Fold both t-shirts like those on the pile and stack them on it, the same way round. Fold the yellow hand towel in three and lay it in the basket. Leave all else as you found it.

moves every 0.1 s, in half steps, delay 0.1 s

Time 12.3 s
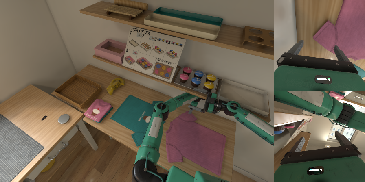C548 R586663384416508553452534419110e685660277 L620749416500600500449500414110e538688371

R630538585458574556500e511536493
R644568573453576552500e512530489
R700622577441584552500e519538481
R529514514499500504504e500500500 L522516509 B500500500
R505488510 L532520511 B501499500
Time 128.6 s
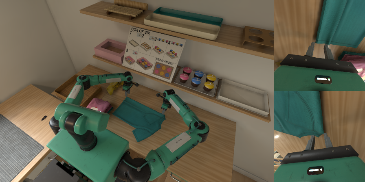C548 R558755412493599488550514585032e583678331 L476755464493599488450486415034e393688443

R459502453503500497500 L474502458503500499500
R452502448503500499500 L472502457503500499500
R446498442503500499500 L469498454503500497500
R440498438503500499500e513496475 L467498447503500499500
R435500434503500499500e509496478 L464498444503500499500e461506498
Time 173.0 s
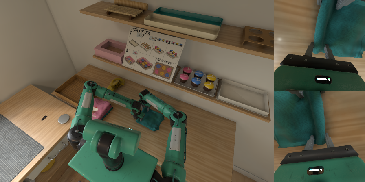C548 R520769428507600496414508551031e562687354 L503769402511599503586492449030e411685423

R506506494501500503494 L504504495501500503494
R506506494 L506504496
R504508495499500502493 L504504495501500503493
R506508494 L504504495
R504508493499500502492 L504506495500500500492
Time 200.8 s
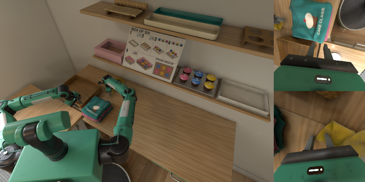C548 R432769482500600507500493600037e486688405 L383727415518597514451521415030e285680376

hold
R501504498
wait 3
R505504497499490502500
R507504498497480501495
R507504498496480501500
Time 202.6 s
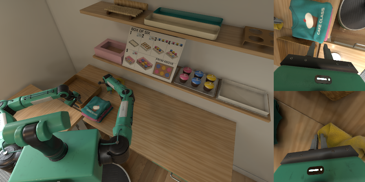C548 R433770484500600505486495599010e482690405 L383727414518597514451521415030e285680376

R499504502
hold
R503504499
hold
hold
hold
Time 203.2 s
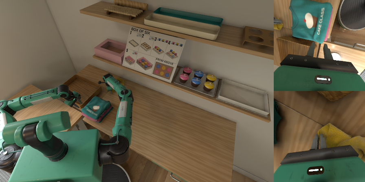C548 R433770485499600503486497599006e480691405 L383727414518597514451521415030e285680376

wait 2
R504492495504500499500e505490504
R507482492508500501500
R511472487510500501500
R513468481510500501500
R517470474508502501500
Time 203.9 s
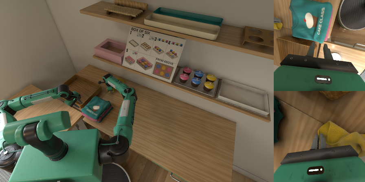C548 R434766484499600509486491599005e486687405 L383727415518597514451521415030e285680376

R525474468511504499500
R535478457511504499500
R543478447511504499500
R549478440509504499500e581470472
R552480437509504499500
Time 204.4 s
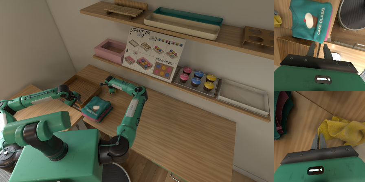C548 R442760474500598518489482598005e505680402 L383727415518597514451521415030e285680376

R551482441509504499500
R545486446509504499500
R538490456509504497500
R528494467509504497500
R513496481507502498500
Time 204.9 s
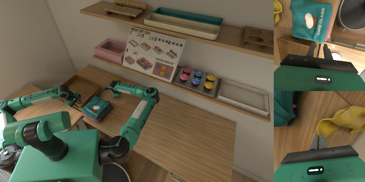C548 R454757461502596527492473596005e524675393 L383727415518597514451521415030e285680376

hold
hold
R500498500
hold
hold
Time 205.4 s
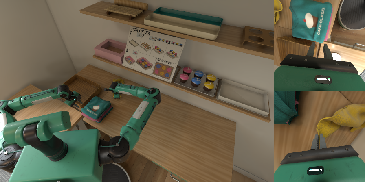C548 R455757460503596529492471595005e526674392 L383727415518597514451521415030e285680376

R499498497
hold
hold
R499498497
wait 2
B500500497
B501499488
B503497474
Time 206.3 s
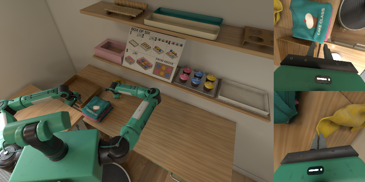C548 R456757460503596529493471596005e526674392 L383727415518597514451521416030e286680376

R503498499 B504495459
B505493447
B505492436
B506491429
B507490424
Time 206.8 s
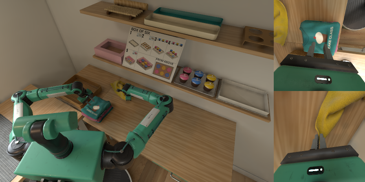C548 R489757452508596528510471595005e544674375 L410727420520597510437521426030e304680397

B507490422
B507490422
B506491426
B506491433
B505492442
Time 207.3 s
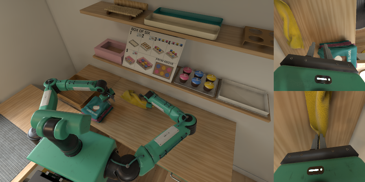C548 R537757429515596525535471589005e569674340 L452727419522597504419521446030e343680425

B504494453
B503496466
L494498500500500500500 B502498480
L494498500
hold
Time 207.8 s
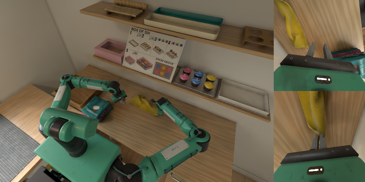C548 R557757413518596523547471584005e578674317 L471727415522597502412521457030e368680436

hold
hold
hold
R484490486504500499500 L495496496497494497500
R462480475509500499500 L489492496492490493500
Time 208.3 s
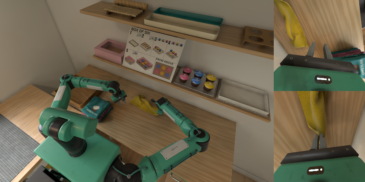C548 R556756413518596523547471584005e578674317 L471727415522597502412521456030e368680436

R449470464511500497500 L485490495491488491500
R444464460509500497500 L485490495491488491500
R440460459509500497500 L484490497490486492500
R437456460511502497500e504480487 L484490497490486492503
R441452463511502497500 L485488495490488492500
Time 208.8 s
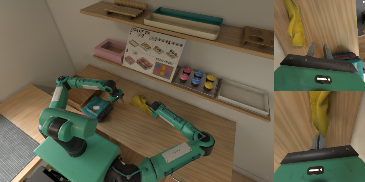C548 R542748404521593532546462581005e580672311 L467724414530595496420523444030e361681435

R444448467509500499500 L484488492491488491500
R449444470511500499500 L483488494491488491500
R452440473512500502500 L483490494490488492500
R454434474512500502500 L485488493490488492500
R455426477512500502500e497466495 L485488493490486492500
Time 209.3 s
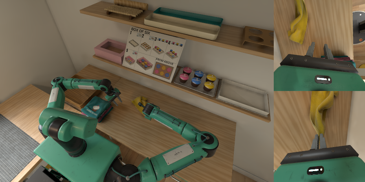C548 R529734396521589541546454576005e581666308 L463722413537592492428523434033e352683433

R455420477513502500500 L488490492491486491500
R456414479513502500500 L488490492491488491500
R456412479512500502500 L490492492490488492500
R460410480514500503500 L492492493490488492500
R464408482515502501500e493456496 L494492492490490492500
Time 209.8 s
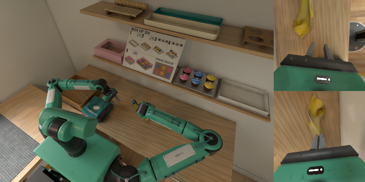C548 R518712391520584551548447570005e580657306 L461720412546588489439522424033e345684431

R467408485513502500500e491450497 L495492490491494491503
R470410488512500502500 L495492490489496490500
R472414489512500502500 L495494490488498492500
R477412492512502502500 L497494489488496492500
R481410494512502502500 L499494489489496490500
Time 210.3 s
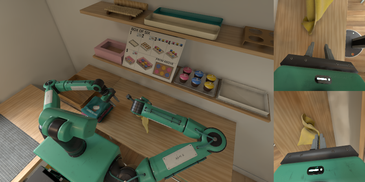C548 R510689388519578560549440563005e578646305 L459718410553583483444519419036e339686428

R481406494512502502500e486456491 L497492489489496490500
R481400494510502501500e484452491 L497492489488496492500
R480396496511502499500e482450492 L497494489490496492500
R482398496510502501500 L497494489490498492500
R482400496512502502500 L499494489489496490500
